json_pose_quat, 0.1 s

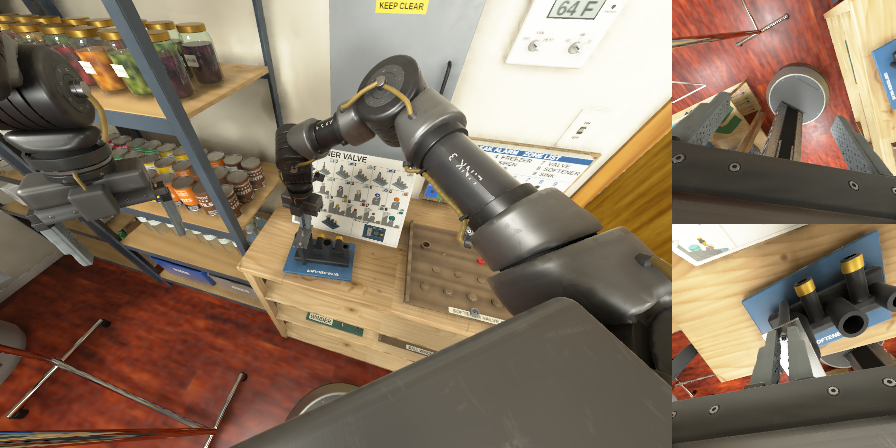R 610 -100 979, 0 0 -100, -67 -74 0, 10. L 436 196 1232, -10 10 -99, 25 -96 -13, 110. Head -20 48. Camera 125 -27 1512, 63 -23 -74, -34 -94 0
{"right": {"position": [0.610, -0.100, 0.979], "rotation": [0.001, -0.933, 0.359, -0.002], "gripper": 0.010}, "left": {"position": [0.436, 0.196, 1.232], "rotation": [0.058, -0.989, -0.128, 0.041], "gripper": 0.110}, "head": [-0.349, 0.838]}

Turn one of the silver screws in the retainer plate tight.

{"right": {"rotation": [0.000, -0.868, 0.497, -0.002], "gripper": 0.000}}
